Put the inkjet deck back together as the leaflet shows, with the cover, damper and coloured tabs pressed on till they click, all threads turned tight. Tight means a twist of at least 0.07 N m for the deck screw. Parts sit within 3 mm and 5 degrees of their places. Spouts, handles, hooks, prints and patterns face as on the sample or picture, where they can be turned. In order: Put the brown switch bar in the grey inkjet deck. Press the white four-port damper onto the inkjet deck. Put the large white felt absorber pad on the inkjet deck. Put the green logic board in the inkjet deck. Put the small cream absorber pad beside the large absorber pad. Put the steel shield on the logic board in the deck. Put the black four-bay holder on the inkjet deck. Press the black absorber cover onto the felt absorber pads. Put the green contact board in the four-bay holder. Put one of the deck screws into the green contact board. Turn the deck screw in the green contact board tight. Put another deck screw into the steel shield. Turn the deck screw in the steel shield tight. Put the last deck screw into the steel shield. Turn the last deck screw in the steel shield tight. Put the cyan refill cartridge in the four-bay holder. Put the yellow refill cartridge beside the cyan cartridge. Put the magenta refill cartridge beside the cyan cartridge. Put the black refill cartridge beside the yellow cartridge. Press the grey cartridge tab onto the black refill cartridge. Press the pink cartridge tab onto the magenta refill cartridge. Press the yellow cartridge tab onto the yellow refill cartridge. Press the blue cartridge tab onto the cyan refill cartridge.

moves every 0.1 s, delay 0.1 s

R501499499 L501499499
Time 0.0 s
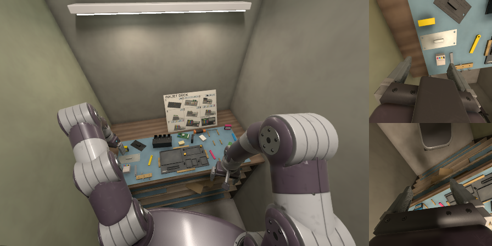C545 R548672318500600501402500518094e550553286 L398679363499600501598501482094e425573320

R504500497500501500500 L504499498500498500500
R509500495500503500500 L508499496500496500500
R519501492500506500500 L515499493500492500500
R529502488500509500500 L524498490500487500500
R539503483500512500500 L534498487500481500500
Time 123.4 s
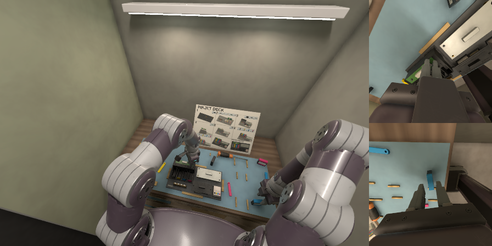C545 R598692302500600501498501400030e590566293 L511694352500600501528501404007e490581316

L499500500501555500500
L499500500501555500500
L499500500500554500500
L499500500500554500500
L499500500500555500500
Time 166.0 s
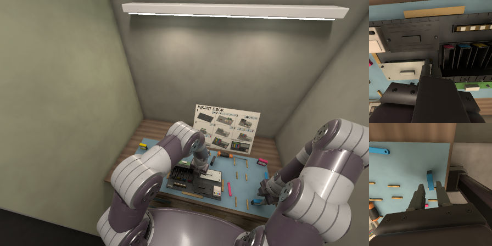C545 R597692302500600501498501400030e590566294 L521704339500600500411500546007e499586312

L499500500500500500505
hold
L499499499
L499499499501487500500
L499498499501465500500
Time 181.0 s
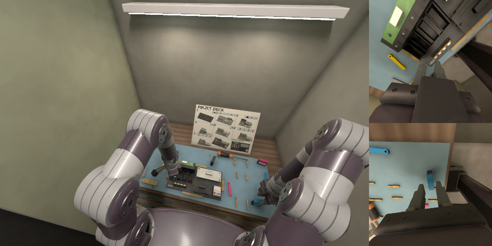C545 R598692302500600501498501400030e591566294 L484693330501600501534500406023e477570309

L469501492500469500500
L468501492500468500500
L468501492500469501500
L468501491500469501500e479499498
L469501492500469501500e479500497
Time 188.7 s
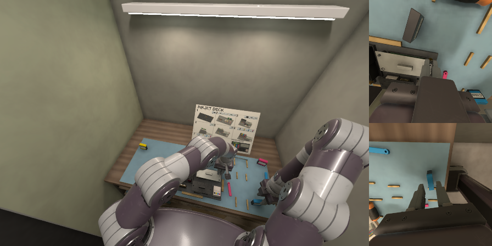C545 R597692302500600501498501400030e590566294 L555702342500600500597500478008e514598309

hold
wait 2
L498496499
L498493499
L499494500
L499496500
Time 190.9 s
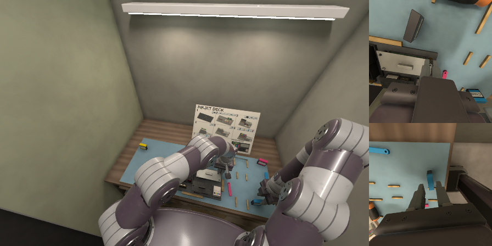C545 R597692302500600501498501400030e590566294 L555702342500600500597500478008e514598309

L499503499
L499499499
hold
hold
hold
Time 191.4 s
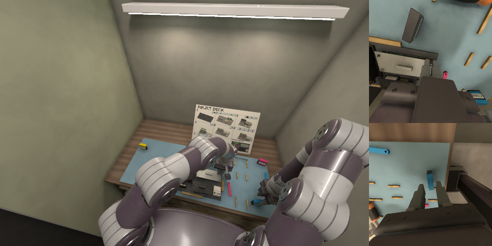C545 R597692302500600501498501400030e590566294 L555703342500600500597500478008e514599309

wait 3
L499499500
hold
L499499500500515500500
L499499500500537499500
L499500500500550499500
L499500500500553500500
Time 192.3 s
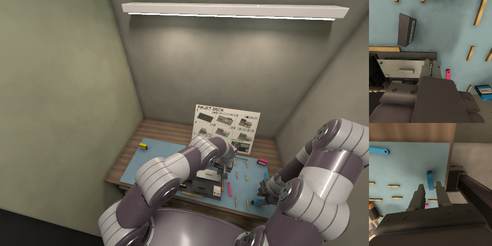C545 R597692302500600501498501400030e590566294 L554703342500600500589500453008e514599309

L499500500500553500500
L499500499500553500500
L499500499500553500500
L499499499500553500500
L499499499500553499500
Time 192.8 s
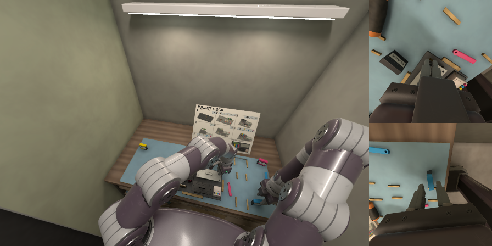C545 R597692302500600501498501400030e590566294 L555703342500600500510500400008e515599309

L499500499500552499500
L499500499500552500500
L499499499500552500500
L499499499500553500500
L499499499500553500500
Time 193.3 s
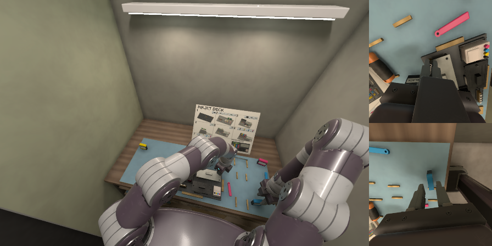C545 R597692302500600501498501400030e590566294 L555703342500600501422500437008e515599309

L499499499500553500500
L499499499499553499500
L499499499499553500500
L499499499500552500500
L499499499500537499500
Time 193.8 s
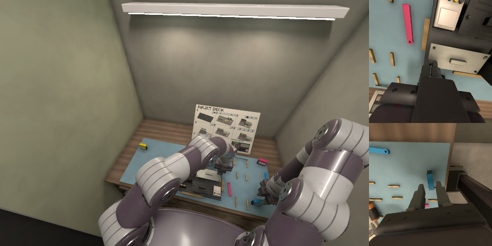C545 R597692302500600501498501400030e590566294 L555703342500600500405500531008e515599309

L499499499500516499500
L499499499500503500500
hold
L499499499500500500505
hold
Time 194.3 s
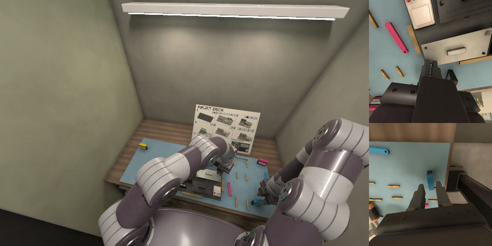C545 R597692302500600501498501400030e590566294 L555703342500600501421500561008e515599309

hold
hold
L499499500500499500500
L499499500500483500500
L499498499500461500500
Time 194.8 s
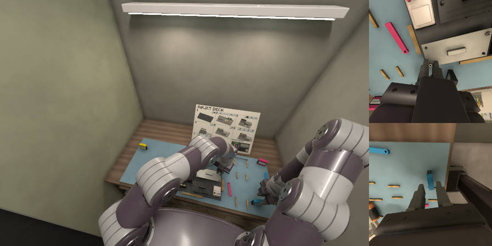C545 R597692302500600501498501400030e590566294 L555703342500600501418500558013e515599309

L498498499500449500500
L498499499501446500500
L499499499501445500500
L499499499500444500500
L499499499500445500500
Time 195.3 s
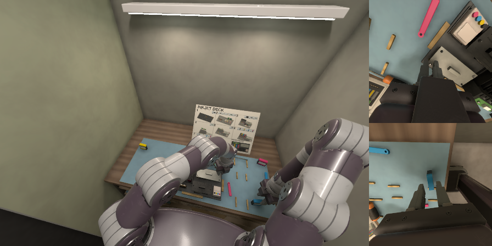C545 R597692302500600501498501400030e590566294 L555703342500600501406500466013e515598309

L499499499500445500500
L499499499501445500500
L499499500501445500500
L499499499500445500500
L499499499500445500500
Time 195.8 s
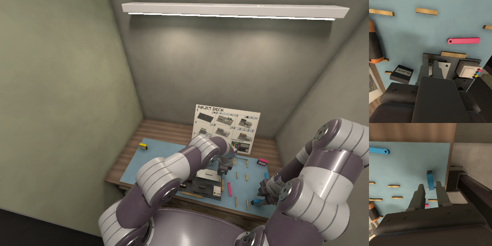C545 R597692302500600501498501400030e590566294 L555703342500600501481501402013e515598309

Re501500500 L499499499500445500500e498504499
L499499499500445500500
L499499500500445500500
L498499499500445500500
L499499499501444500500
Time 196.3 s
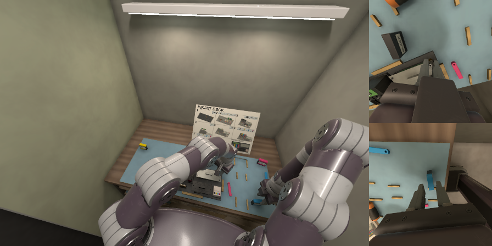C545 R597692302500600501498501400030e590566294 L555703342500600500575500434013e514599309

L499499499501445500500
L499499499500445500500
L499499500500445500500
L499499500501445500500
L499499499501445500500
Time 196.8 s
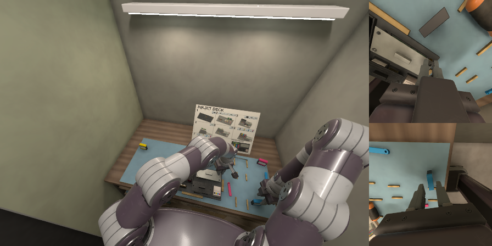C545 R597692302500600501498501400030e590566294 L555703342500600501595500531013e515599309

L499499498500445499500
L498499499500445499500
L498499500501445500500
L499499500501445500500
L500499499500445500500
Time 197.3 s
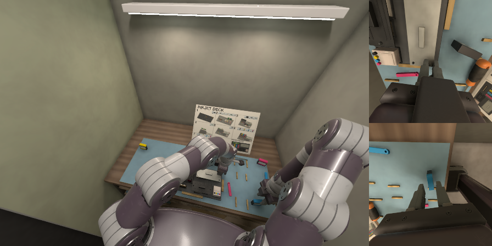C545 R597692302500600501498501400030e590566294 L554703342500600501523499597013e515599309

L499499499500446500500
L499499499501461500500
L499499499501483500500
hold
L499499499500500500487
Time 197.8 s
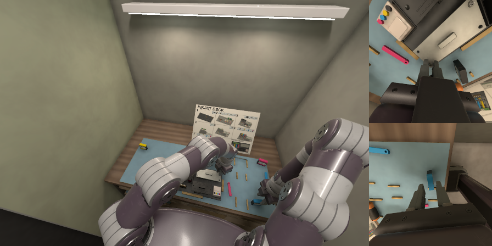C545 R597692302500600501498501400030e590566294 L555703342500600501458499591013e515599309

hold
hold
hold
L499499499500501500500
L499499499500517500500
L499499499500539500500
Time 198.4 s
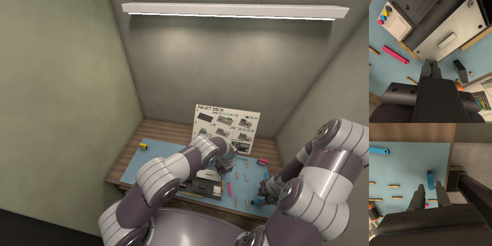C545 R597692302500600501498501400030e590566294 L555703342500600501461499592007e515599309

L499500499499551500500
L499500499499554500500
L499500499499555499500
L499500500500555499500
L499500500500555500500
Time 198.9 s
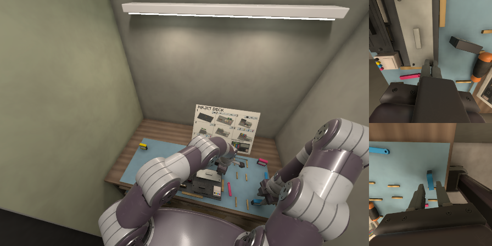C545 R597692302500600501498501400030e591566294 L555703342500600501553499585007e515599309

L499500500500556500500
L499500500499555500500
L499500500500555500500
L499500500500556500500
L499500499500556500500
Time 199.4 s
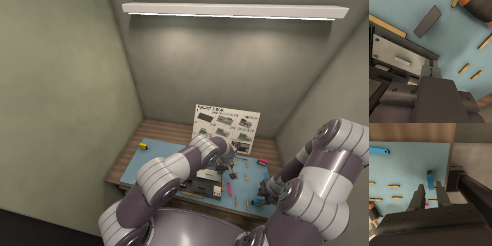C545 R597692302500600501498501400030e591566294 L555703342500600501600500497007e515599310

L499500499500554500500
L499500499500554500500
Re500499500 L499500499500555500500e498504499
L499500499500556500500
L499500499500556500500
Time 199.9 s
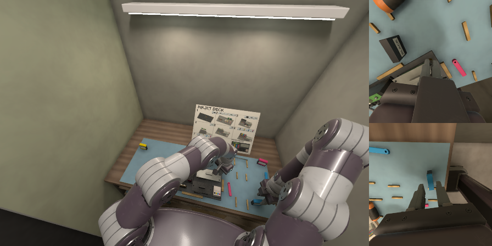C545 R597692302500600501498501400030e591566294 L555703342500600501549501413007e515599309

L499500499500556500500
L499500499499555500500
L499500499499555500500
L499500499500556500500
L499500499500555500500
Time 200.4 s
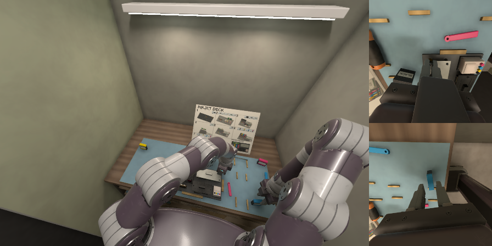C545 R597692302500600501498501400030e591566294 L555703342500600500450500414007e515599309

L499500499500555500500
L499500499500555499500
L499500499500555499500
L499500499499556500500
L499500499499556500500
